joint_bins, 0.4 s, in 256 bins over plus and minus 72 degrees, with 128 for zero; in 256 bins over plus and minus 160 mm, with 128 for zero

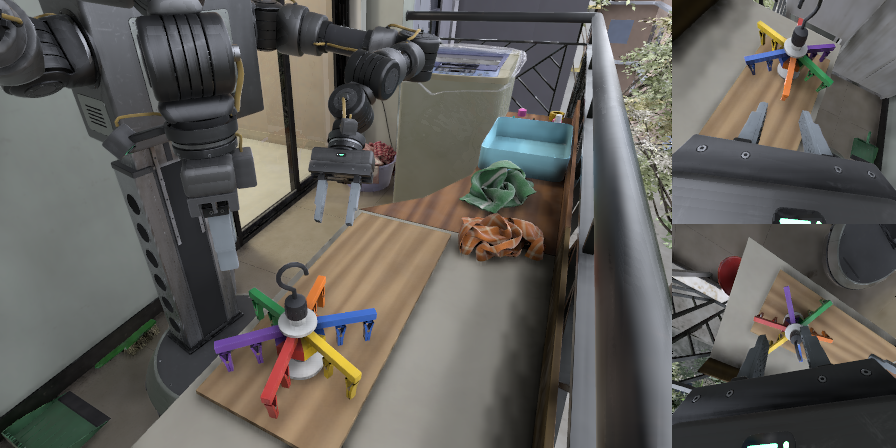R joints 120 30 -119 97 -74 23 100, 551 -267 256, 2 -1 -100, -81 59 -2, 45. L joints 79 26 -87 114 -46 -23 -81, 513 -23 164, 30 -65 -70, -91 -42 0, 45. Torso joints 718. Camera 899 -481 525, -54 65 -53, 78 63 -3

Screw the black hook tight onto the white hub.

done
